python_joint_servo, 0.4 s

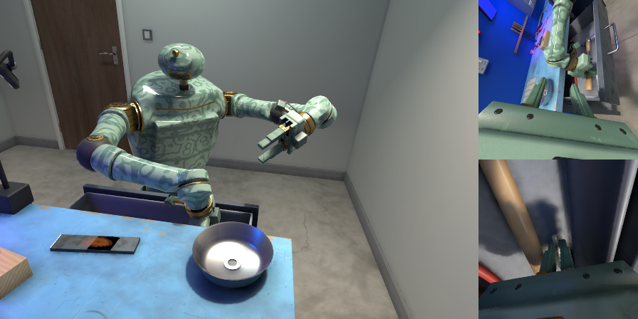R joints 113 32 -96 70 140 -98 18, 655 -177 770, -11 27 -95, -72 64 27, 9. L joints 116 9 -67 42 -73 88 -158, 704 -43 1023, -5 -92 -39, -29 38 -88, 47. Torso joints 110. Camera 1178 -502 1313, -70 56 -43, 60 80 5
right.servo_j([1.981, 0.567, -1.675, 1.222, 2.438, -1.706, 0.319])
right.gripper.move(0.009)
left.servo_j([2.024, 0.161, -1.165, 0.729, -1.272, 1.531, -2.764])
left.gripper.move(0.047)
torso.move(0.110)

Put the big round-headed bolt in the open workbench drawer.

right.servo_j([1.981, 0.569, -1.675, 1.225, 2.439, -1.707, 0.320])
right.gripper.move(0.021)
